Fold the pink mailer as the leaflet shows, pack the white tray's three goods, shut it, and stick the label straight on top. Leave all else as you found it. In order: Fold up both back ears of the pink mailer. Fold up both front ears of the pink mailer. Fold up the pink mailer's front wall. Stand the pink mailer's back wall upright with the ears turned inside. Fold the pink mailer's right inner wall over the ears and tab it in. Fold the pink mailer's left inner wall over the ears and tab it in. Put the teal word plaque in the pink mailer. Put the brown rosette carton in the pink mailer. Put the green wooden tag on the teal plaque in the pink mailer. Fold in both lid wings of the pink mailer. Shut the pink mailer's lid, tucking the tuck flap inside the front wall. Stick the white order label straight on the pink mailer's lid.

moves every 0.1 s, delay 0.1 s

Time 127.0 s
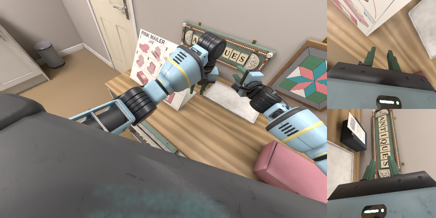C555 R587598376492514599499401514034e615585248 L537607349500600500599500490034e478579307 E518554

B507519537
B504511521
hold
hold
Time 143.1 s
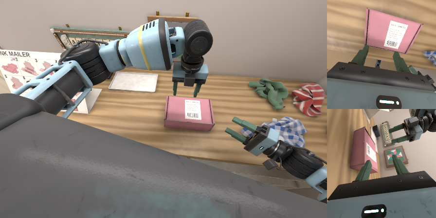C555 R561607306424507564501401512060e633578204 L519593334500600500599500489070e444552326 E518554

Le498496500
L500500500
hold
hold
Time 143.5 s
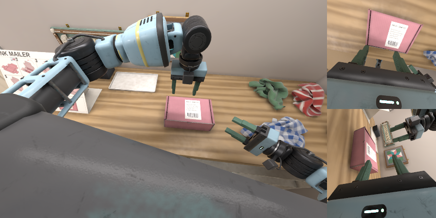C555 R561607306424507564501401512060e632578204 L519593334500600500599500489070e443551326 E518554

hold
hold
L500500501
hold
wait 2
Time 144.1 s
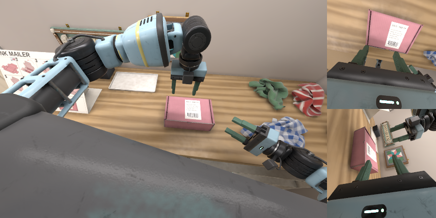C555 R561607306424507564501401512060e633578204 L519593335500600500599500489070e443551326 E518554

hold
hold
hold
hold
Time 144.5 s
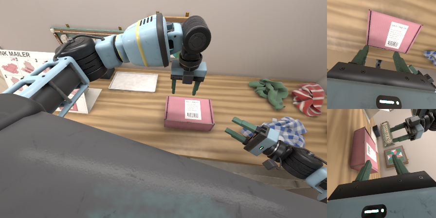C555 R561607306424507564501401512060e633578204 L519593335500600500599500489070e443551326 E518554

hold
hold
hold
hold
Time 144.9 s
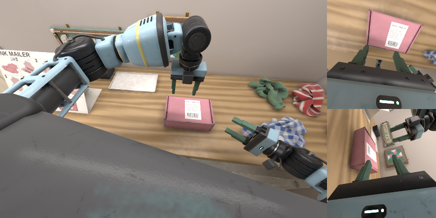C555 R561607306424507564501401512060e633578204 L519593335500600500599500489070e443551326 E518554

done
